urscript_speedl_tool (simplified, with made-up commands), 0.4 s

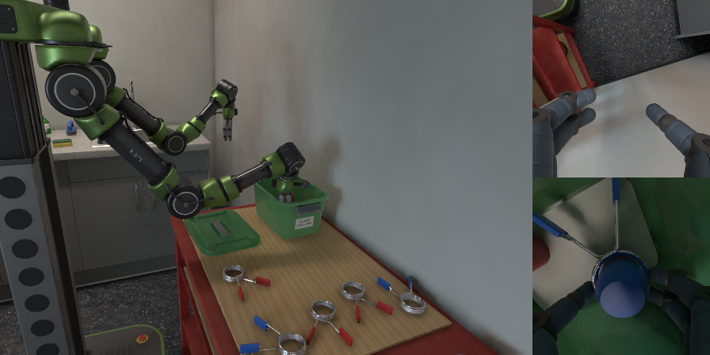R 75 524 1104, -1 100 -2, 10 -2 -100, 52, tips 0 -34 145, 12 37 147, -12 32 146. L -170 379 1662, 0 100 -1, 1 1 100, 54, tips 0 36 146, 12 -35 147, -12 -35 147. Base. Camera 598, 1 33 94, 100 -3 0

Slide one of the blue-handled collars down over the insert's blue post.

right: speedl(in_tool([0.001, -0.003, 0.057, -0.08, -0.11, 0.00]), a=5)
right: rq_move(184)
right: set_thumb([0.000, 0.013, -0.003])
right: set_index([0.000, -0.012, -0.001])
right: set_middle([0.000, -0.012, -0.001])
left: speedl(in_tool([0.000, 0.000, 0.000, 0.00, 0.00, 0.00]), a=5)
left: rq_move(146)
left: set_thumb([0.000, 0.000, 0.000])
left: set_index([0.000, 0.000, 0.000])
left: set_middle([0.000, 0.000, 0.000])
set_base([0.000, 0.000, 0.000])
